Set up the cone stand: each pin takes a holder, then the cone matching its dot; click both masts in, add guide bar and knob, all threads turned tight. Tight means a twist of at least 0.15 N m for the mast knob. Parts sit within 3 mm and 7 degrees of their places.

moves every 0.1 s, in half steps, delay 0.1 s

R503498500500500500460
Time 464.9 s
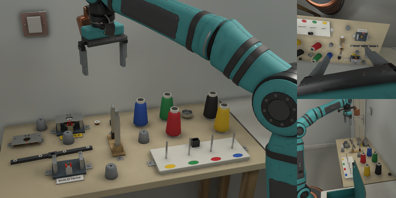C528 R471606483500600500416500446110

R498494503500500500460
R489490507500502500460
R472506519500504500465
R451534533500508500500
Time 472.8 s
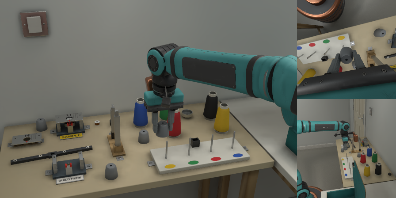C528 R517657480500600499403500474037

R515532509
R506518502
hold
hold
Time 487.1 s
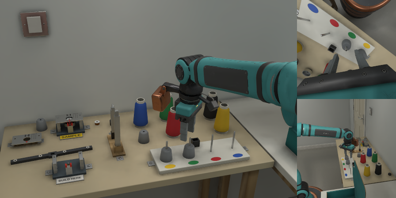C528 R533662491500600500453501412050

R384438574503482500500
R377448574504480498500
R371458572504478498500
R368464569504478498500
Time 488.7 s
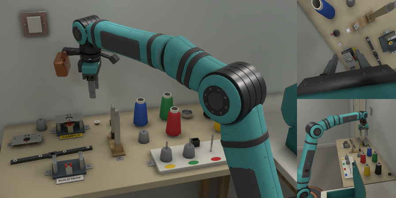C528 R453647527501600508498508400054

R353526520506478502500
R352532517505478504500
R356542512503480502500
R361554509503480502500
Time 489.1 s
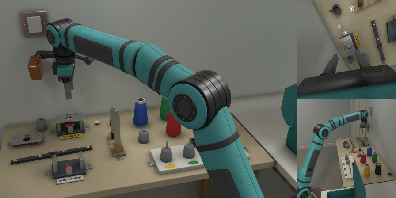C528 R427651531499599511512511401054

R372572502504482501500
R387586498504482501500
R417590496503486502500
R444586497502488501500
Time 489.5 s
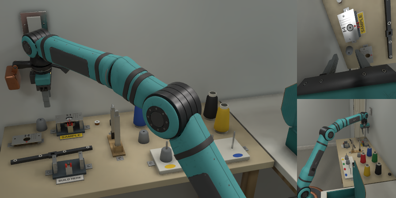C528 R407662531498599513522513403054

R474566498
R490544497
R498522499
hold
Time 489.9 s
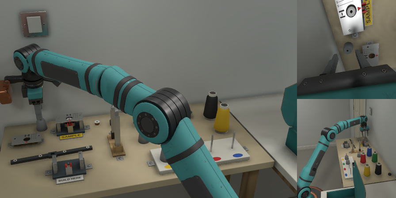C528 R401673531497599513526513404054

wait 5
R503496500
R504496501
hold
hold
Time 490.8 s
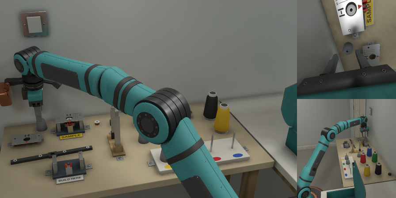C528 R401674531497599513526513404054

R503506500
R503518500
R503540500
R503554500
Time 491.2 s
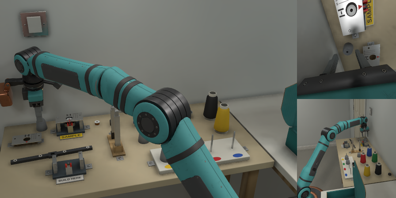C528 R402675531497599513526513404054

R503556500
R501546498
R501528498
hold
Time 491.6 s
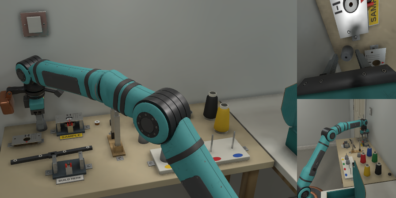C528 R402683531497599513526513404054

hold
R503498500502500501476
hold
hold
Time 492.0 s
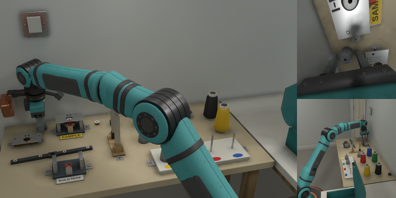C528 R401685531497599513526514404039

hold
R503498500
hold
R503498500500500500504
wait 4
R503482500
R504462498
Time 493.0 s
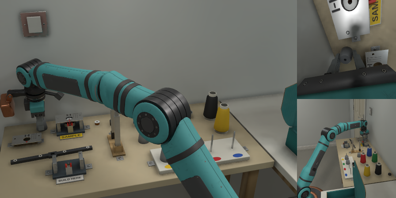C528 R402685531497599514526514404037

R512424497
R523392493
R547374488
R569374483
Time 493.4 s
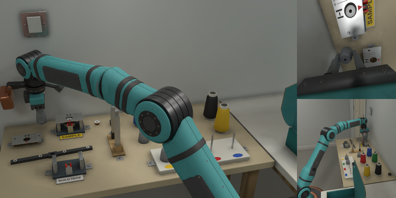C528 R404672531496599514526514404037

R596384478
R612398473
R626414471
R633426466
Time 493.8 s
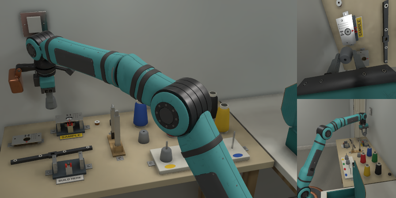C528 R419656527496599514526514404037

R641440465500504500500
R644448465498510499500
R648458463498520499500
R649464464498530499500
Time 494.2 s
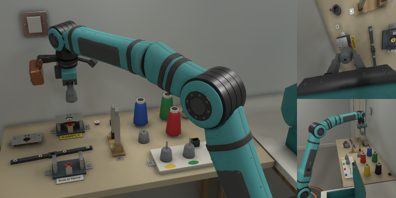C528 R440648522497599514522514403037

R649470464498540499500
R649476464500546500500
R647482465500550500500
R642486464500552500500
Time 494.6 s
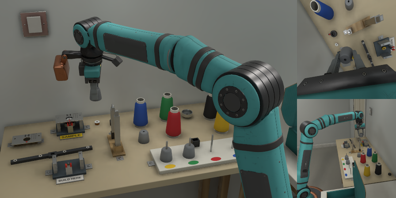C528 R463644516500599514500514401037

R638488466498552499500
R633492466498552499500
R629494468498552499500
R627496467500552500500
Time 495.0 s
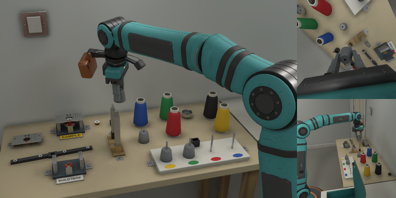C528 R483643511503599512472513405037

R626498469500554500500
R624502467500554500500
R623504469498552499500
R621506468498552499500
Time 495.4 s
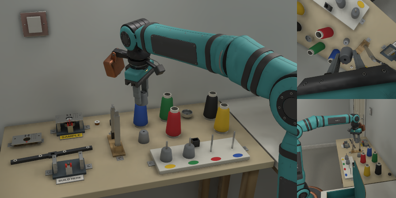C528 R500643507506599511450512415037

R623508469498552499500
R624510467500552500500
R628514465500552500500
R631518465500552500500
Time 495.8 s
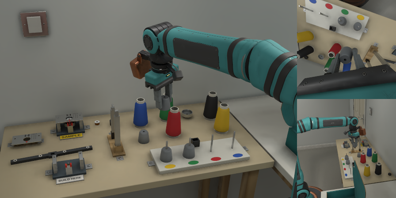C528 R519645502508599508428512432037

R635524463500552500500
R638528463500552500500
R639538464500550500500
R634546465500544500500
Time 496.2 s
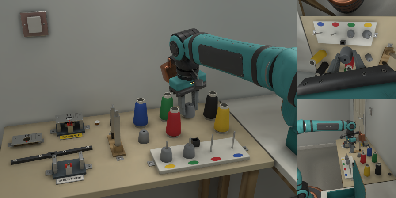C528 R542650496510599505410511457037

R609558471498536499500
R578562477498526499500
R545554487500516497500
R522540494501508498500
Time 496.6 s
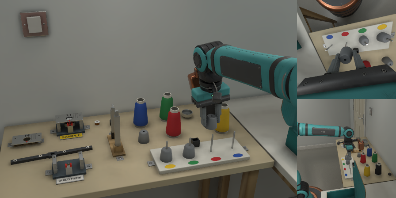C528 R556658492510599503405510472037

R508520496
hold
hold
hold
